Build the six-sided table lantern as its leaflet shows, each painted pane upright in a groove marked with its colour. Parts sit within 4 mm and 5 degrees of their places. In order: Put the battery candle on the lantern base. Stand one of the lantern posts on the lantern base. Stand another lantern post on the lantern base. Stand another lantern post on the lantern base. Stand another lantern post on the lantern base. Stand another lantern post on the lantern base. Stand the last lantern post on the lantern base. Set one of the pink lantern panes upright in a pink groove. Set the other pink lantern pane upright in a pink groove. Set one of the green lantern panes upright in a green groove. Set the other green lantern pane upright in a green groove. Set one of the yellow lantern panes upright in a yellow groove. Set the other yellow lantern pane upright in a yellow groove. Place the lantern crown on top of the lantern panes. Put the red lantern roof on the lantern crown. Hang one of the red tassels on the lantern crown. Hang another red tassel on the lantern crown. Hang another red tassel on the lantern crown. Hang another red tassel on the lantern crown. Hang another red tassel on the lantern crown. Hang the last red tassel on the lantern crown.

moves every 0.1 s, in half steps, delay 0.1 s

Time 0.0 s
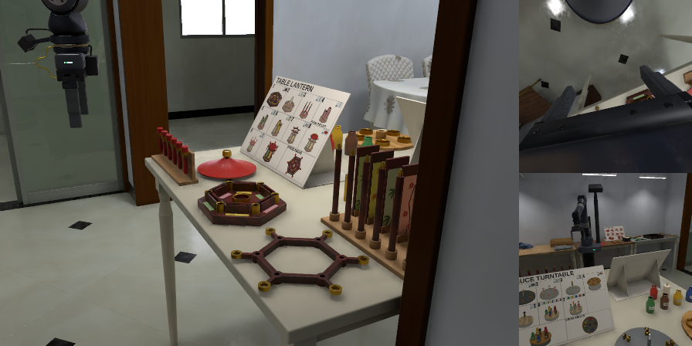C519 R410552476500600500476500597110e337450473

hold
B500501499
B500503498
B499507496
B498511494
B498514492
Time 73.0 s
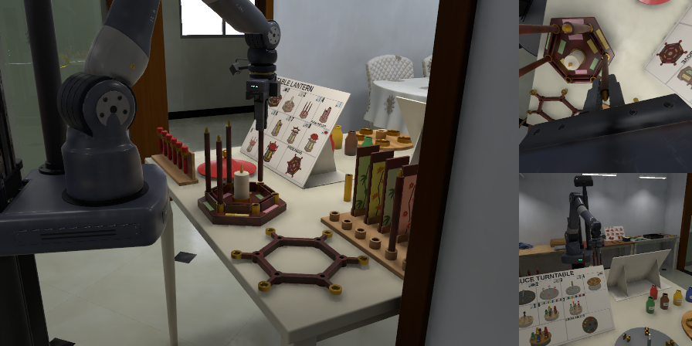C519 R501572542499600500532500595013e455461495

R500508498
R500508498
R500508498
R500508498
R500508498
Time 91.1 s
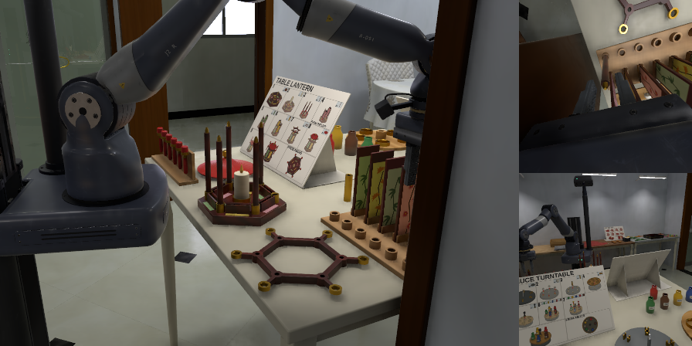C519 R572577447499600500454500589034e495484455

R498520500
R498506498
R498500498
hold
R498498500500500500473
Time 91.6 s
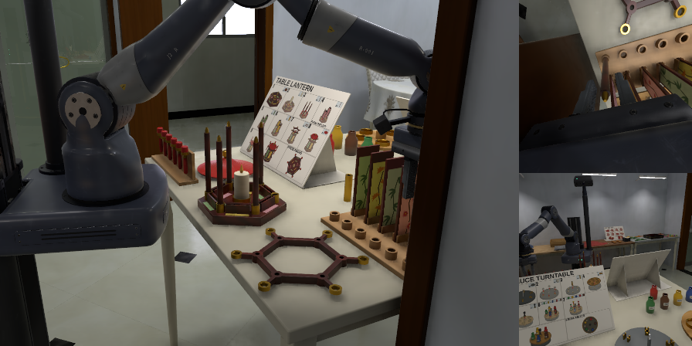C519 R572582447500600500454500589034e496486455

hold
hold
hold
hold
hold
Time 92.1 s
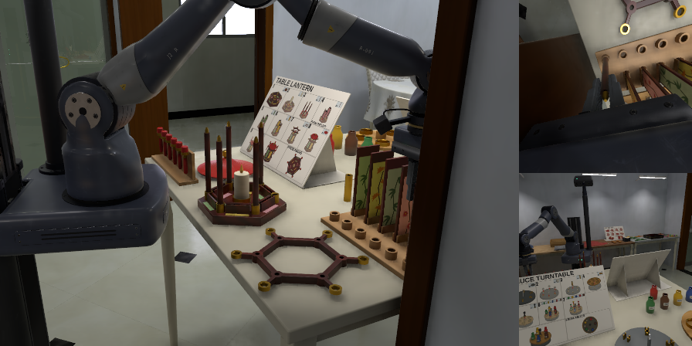C519 R572582447499600500454500589013e497486455

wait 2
R498486498
R498472500
R496452501
R495438505
R485424517
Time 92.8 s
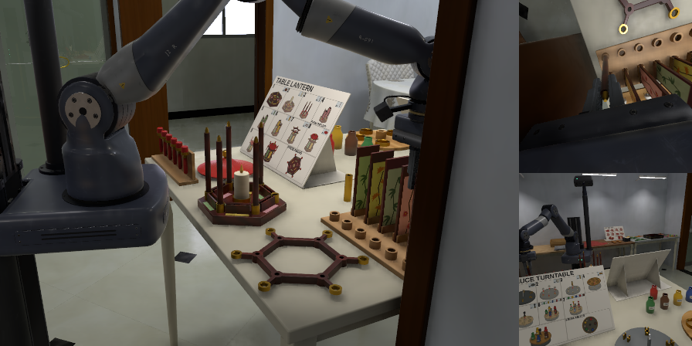C519 R572575448500600500454500589013e495483456

R471416532
R456420549
R445432565
R436448575
R433460577
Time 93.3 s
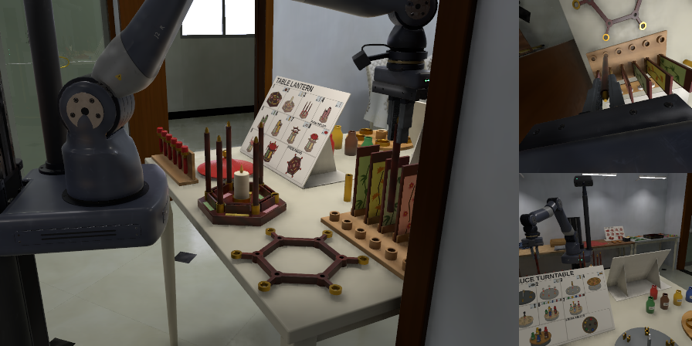C519 R562555460500600499454501589013e483471461

R431470580
R432480582
R430488584
R428494584
R430500582
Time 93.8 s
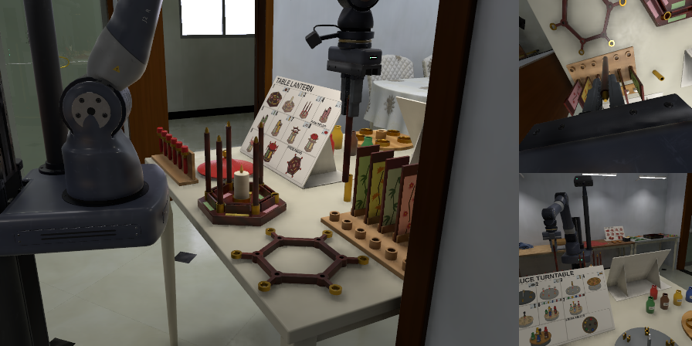C519 R543549483500600499454501589013e466460469

R430506582
R430512582
R432518582
R432526582502500500500
R435532577
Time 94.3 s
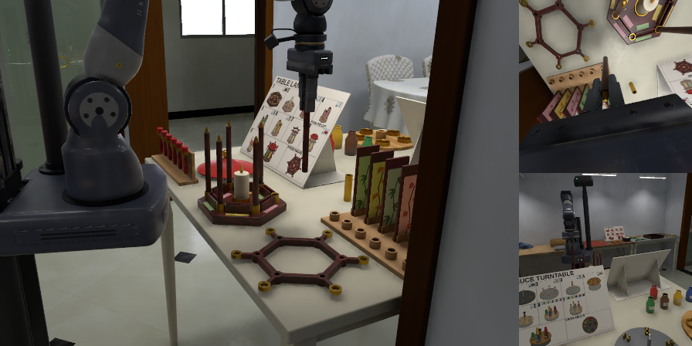C519 R522553508500600499454501589013e454455477

R438542572
R447552565
R462558546
R478558524
R490544510
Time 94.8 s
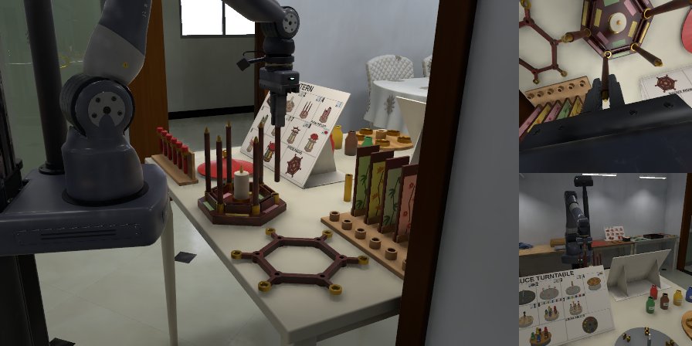C519 R510566522500600499454501589013e453456483

R496528503
R500510498
R499502496
hold
hold
hold
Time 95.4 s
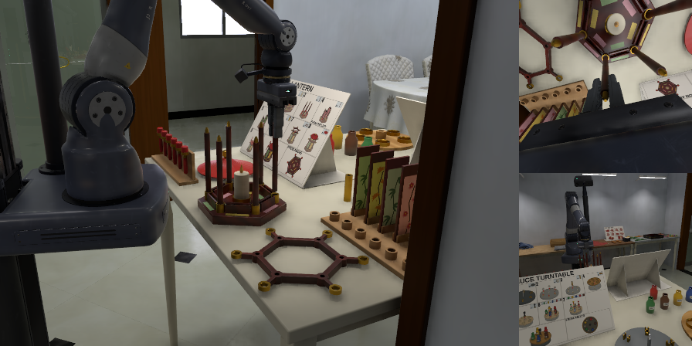C519 R509571523500600500454500589013e456458486

hold
R502498498
hold
hold
R499500496
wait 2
R498500500
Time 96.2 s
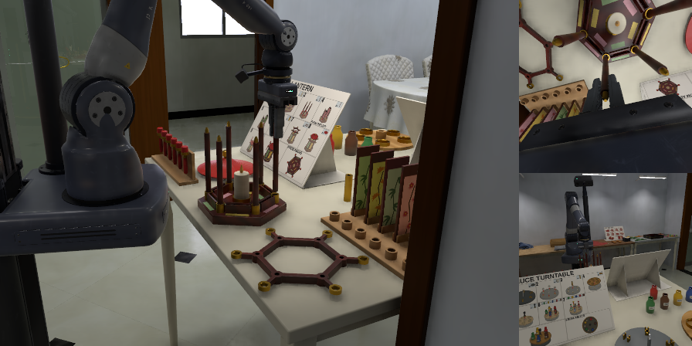C519 R509571523500600500454500589013e456458485

R498504500
R498508498
R500508498
R500508498
R500508498
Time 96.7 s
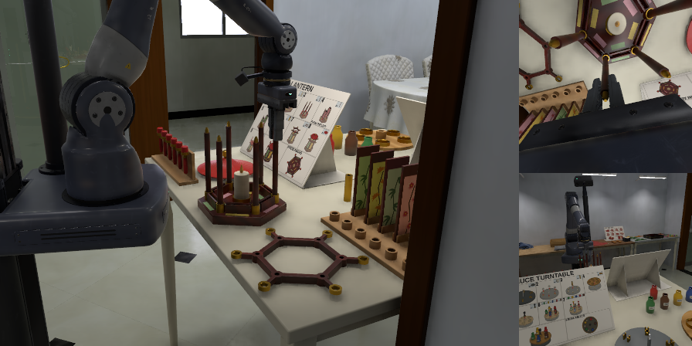C519 R509573523500600500454500589013e457459486

R498508498
R500508498
R500510498
R500510498
R498508498
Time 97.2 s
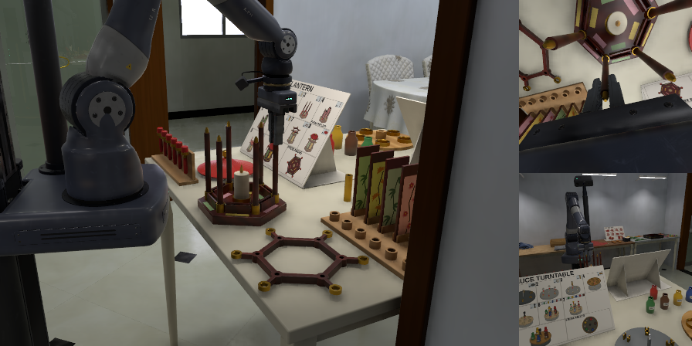C519 R509576523500600500454500589013e459460487

R498506498
R500508498
R500508498
R500506498
hold
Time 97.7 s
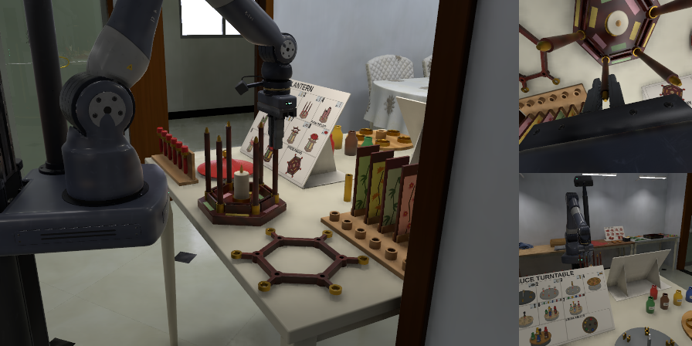C519 R509578523500600500454500589013e460460488

hold
hold
R500498498500500500517
hold
hold
R498500498
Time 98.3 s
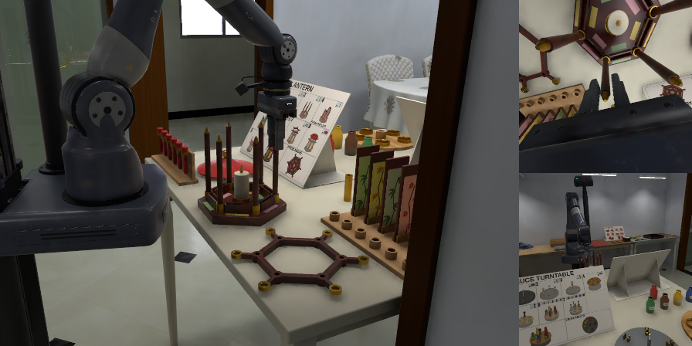C519 R509579523500600500454500589030e460460488

hold
hold
hold
R500486498
R500470498
R500450498
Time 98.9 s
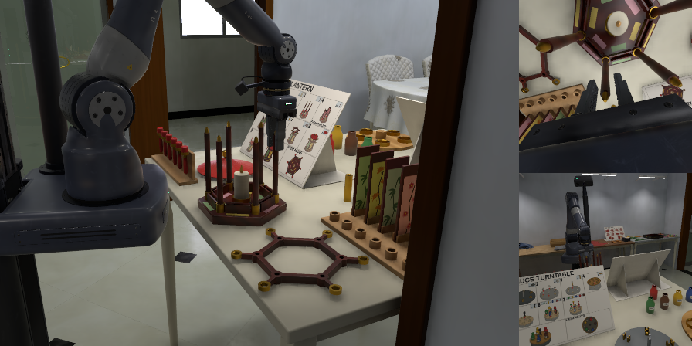C519 R509578523500600500454500589030e459460488

R499438496
R510440490
R525450481
R551462466
R573474452500502500500
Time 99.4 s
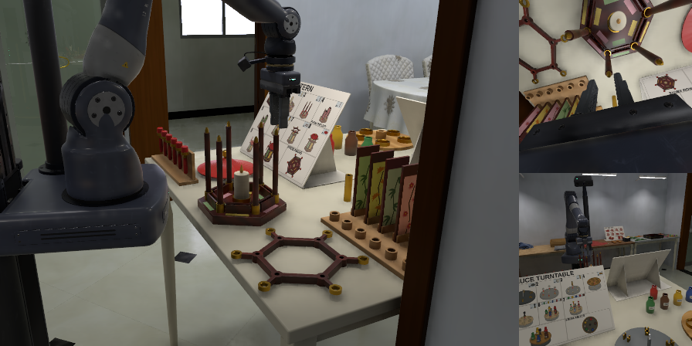C519 R512563521500600500454500589030e454456483

R587486443
R591496441
R591502441
R593506440
R593510440
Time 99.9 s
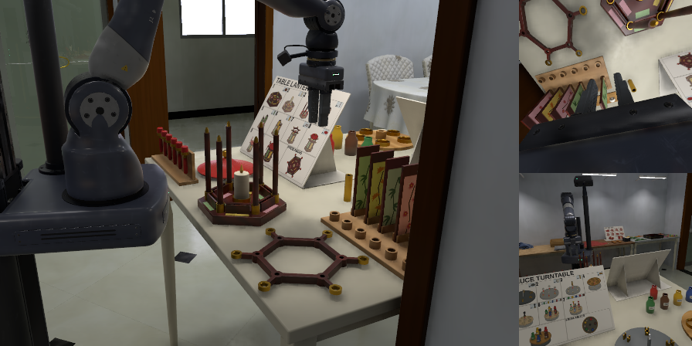C519 R535560507499600500455500589030e466461479

R591512441500502500500
R591514441
R591516441
R589518441
R585520444500502498500
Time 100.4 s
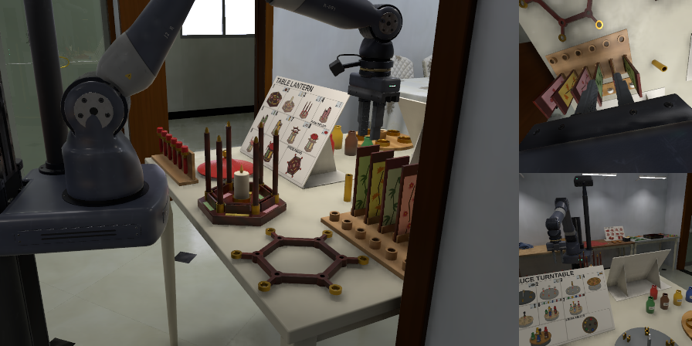C519 R561564491499600500456499590030e484473475

R571520453
R556518463
R538514475
R521510484
R507504493
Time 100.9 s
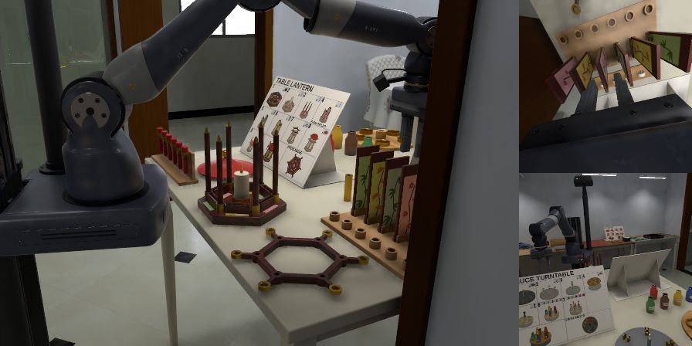C519 R579569480499600500456499590030e498488471

R500502498
R498500500
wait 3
R498498500
hold
R496498501
hold
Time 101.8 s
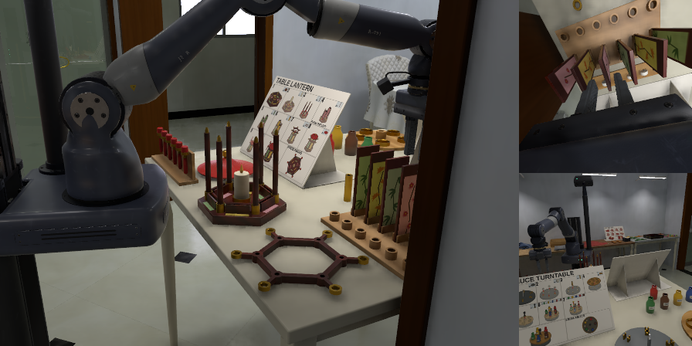C519 R580570479500600500456500590030e499489470

hold
hold
R500506498
R500518498
R500530498
R498536498
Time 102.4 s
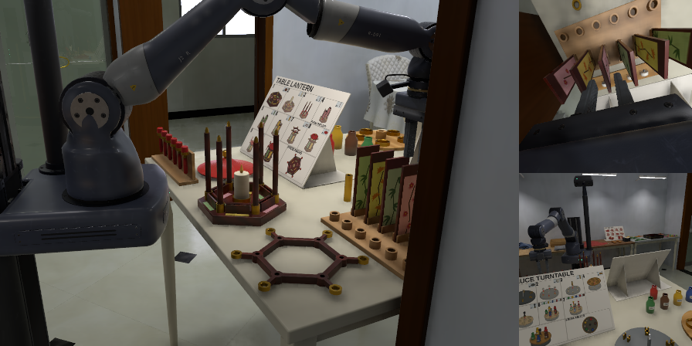C519 R580573479500600500456500590030e500490471

R498530498
R500518500
R498508500
R498502498
hold
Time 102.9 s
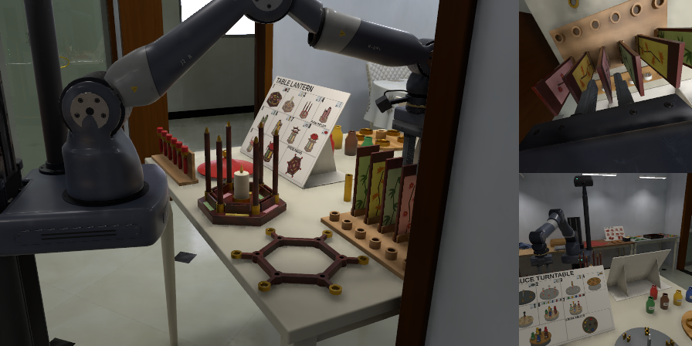C519 R580579479499600500456500590030e501492471

hold
R498498500500500500470
hold
hold
hold
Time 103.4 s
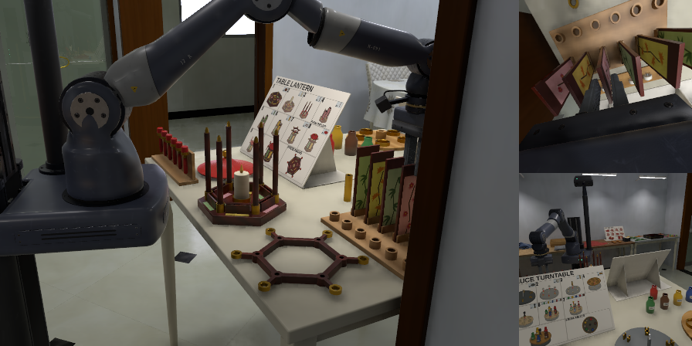C519 R580579479500600500456500590012e501492471

hold
hold
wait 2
R498488498
R498474498
R500456498
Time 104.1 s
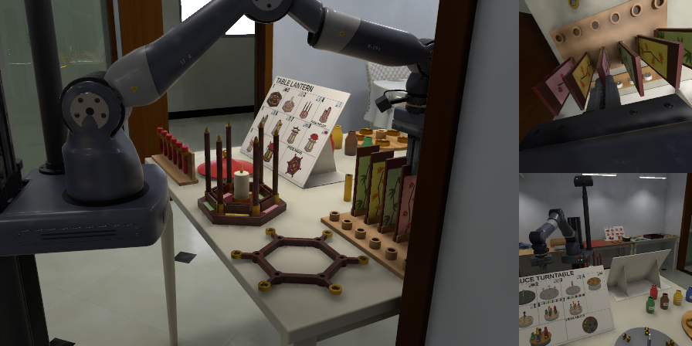C519 R580578479499600500456500590005e501491471

R498442498
R498422500
R498406500
R498398498
R496394499
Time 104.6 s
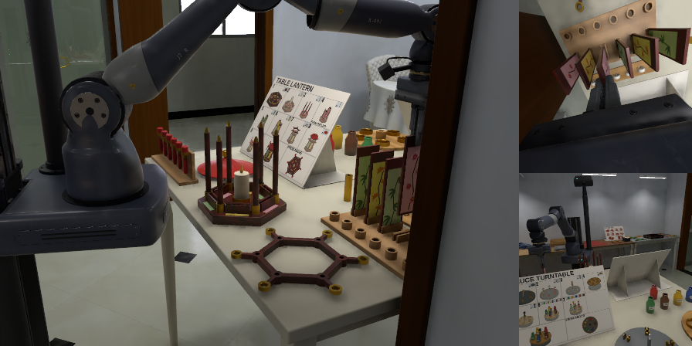C519 R580558479500600500456500590005e497485470

R491398504500498500500
R479404510
R459414520500494500500
R438424530500492500500
R424438538500490500500
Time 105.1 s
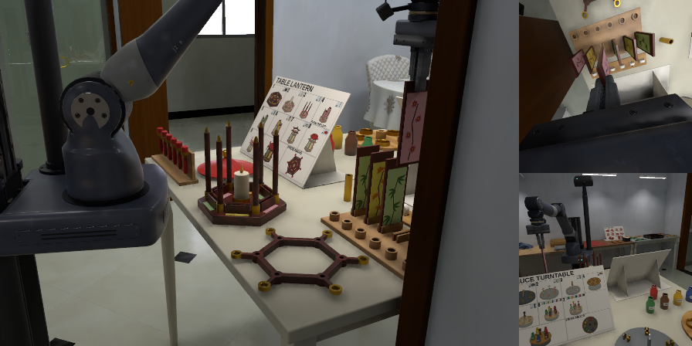C519 R576534481500600500454500589005e492480471

R414454542500488500500
R411466545500488500500
R409472545500488502500
R407480547500488502500
R407484547500488502500
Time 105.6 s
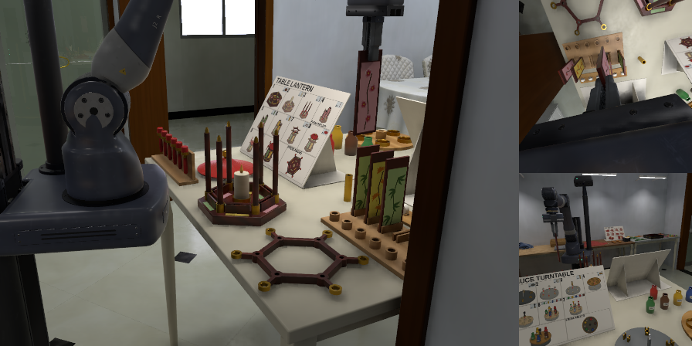C519 R551522494500600500444500583005e466460474

R407488547500488500500
R407492545502486500500
R405496548502486500500
R407498547500488502500
R407500547500488502500
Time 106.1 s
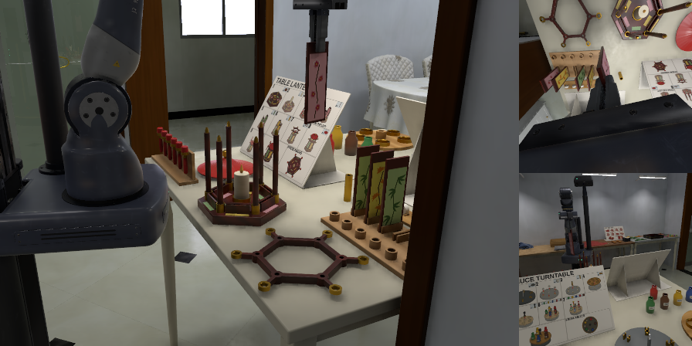C519 R525520508501600500434500575005e446453473

R407502547500488502500
R407504547500486502500
R407506547500486500500
R407508547502488500500
R409510547502488502500
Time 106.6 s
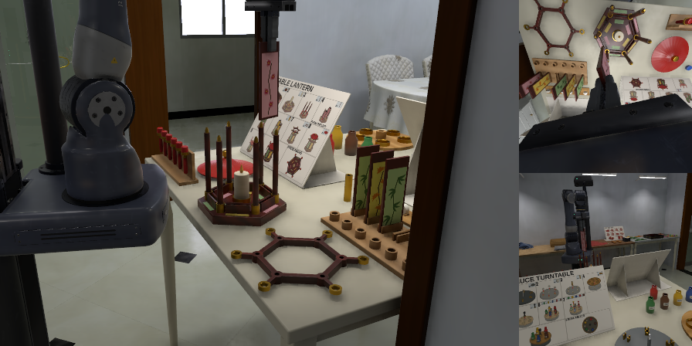C519 R502521520501600499426501568005e434450471

R411512545500488502500
R415514544500488502500
R428514538500490502500
R444514528500492502500
R463512519
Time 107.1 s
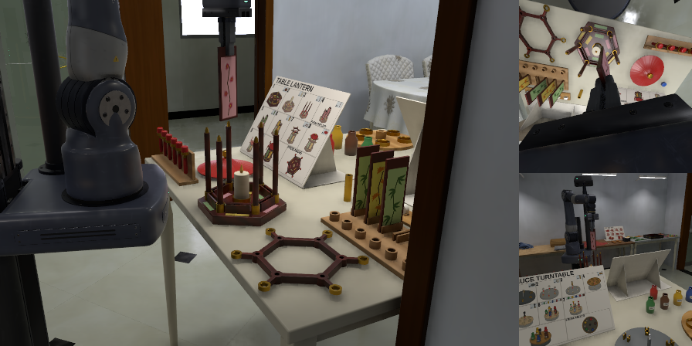C519 R477525533500600499419501559005e427449467

R479508510502498500500
R491504504502498500500
hold
hold
hold
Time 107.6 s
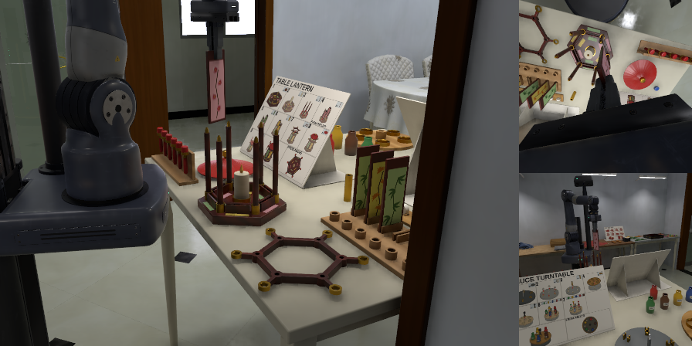C519 R473527535500600500418500557005e426449467

hold
hold
R504500497
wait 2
R500498498
hold
R500500498
R500510498
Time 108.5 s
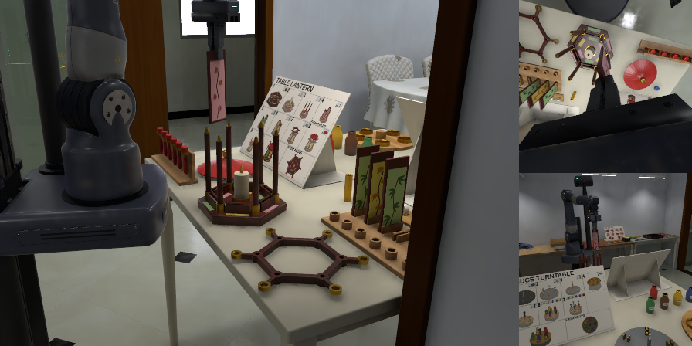C519 R473527535500600500418500557005e426449467

R502524498498500502500
R502548500
R502570500500500500500
R500586498
R500596498
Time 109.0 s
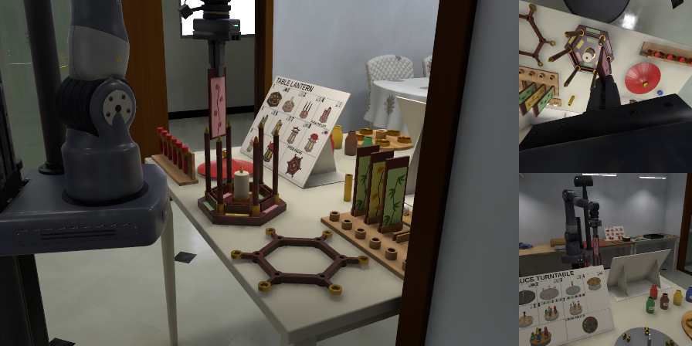C519 R473542535499600499418500557005e430450471

R500596500
R500594500
R500582498
R500564498
R500542498
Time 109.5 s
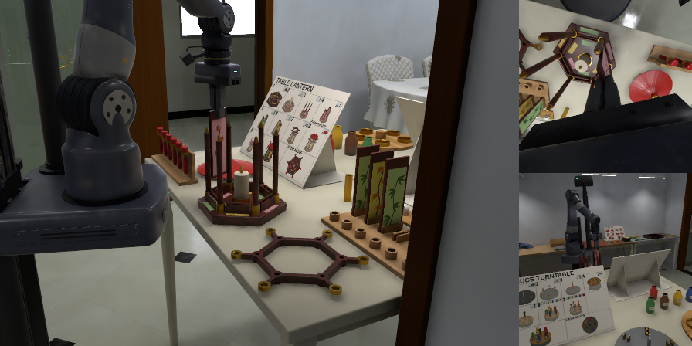C519 R473564535499600499418500557005e436452480

R500526498
R500510498
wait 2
R500500498
R502502498
R501504496
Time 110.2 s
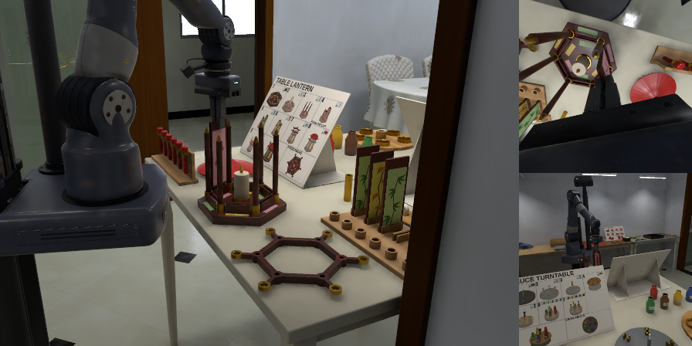C519 R473569535500600500418500557005e439453484

R499504496
R500504498
R500504498
R500504498
R500504498
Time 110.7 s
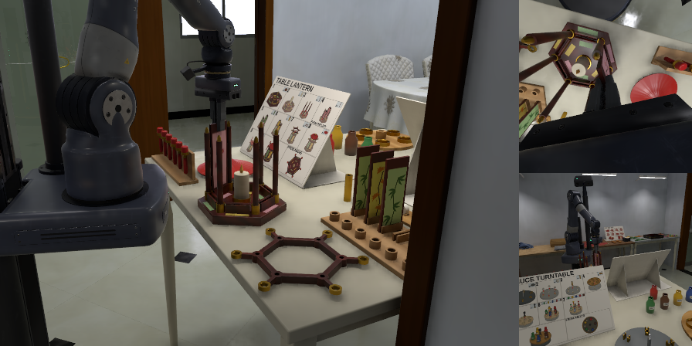C519 R473571535499600499418500557005e439453485

R500504498
R500506498
R500508498
R500508498
R500508498
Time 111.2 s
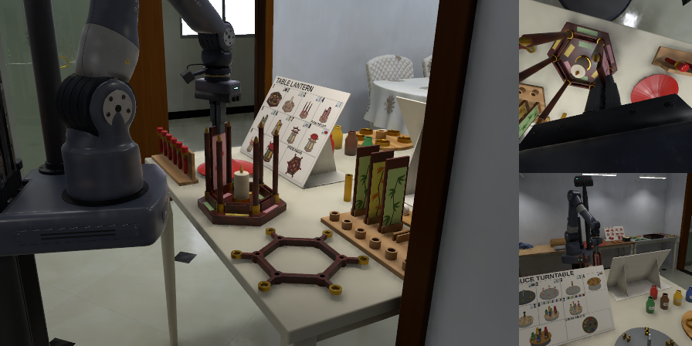C519 R473573535500600500418500557005e440454486

R500510498
R500510498
R500510498
R500508498
hold
